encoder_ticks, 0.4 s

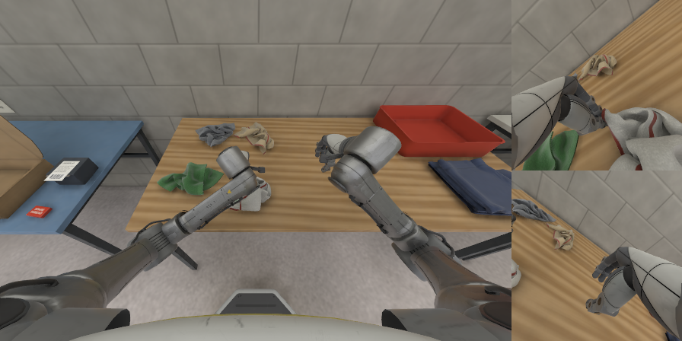R joints 25 36 -25 142 16 -106 49, 545 -228 201, 18 0 -98, 98 -1 18, 45, tips 14 20 134, 25 81 135, 7 82 135, -11 82 132. L joints 30 15 -45 112 -1 -95 53, 604 48 74, 9 0 -100, -100 2 -9, 0, tips 16 -38 135, 25 -53 135, 9 -55 137, -12 -51 131. Torso joints 727. Base. Head 0 49. Camera 133 -1 623, 66 0 -75, 0 -100 0
2334,2456,1766,3661,2231,840,2606,45,14,20,134,25,81,135,7,82,135,-11,82,132,2393,2222,1540,3328,2037,969,2654,0,16,-38,135,25,-53,135,9,-55,137,-12,-51,131,727,0,0,2048,2049,2601

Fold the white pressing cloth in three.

2333,2456,1766,3662,2231,840,2606,45,13,20,134,25,82,135,7,82,135,-11,82,132,2414,2218,1549,3356,2036,942,2644,0,21,-77,117,19,-32,125,6,-42,130,-12,-52,131,727,0,0,2048,2048,2601
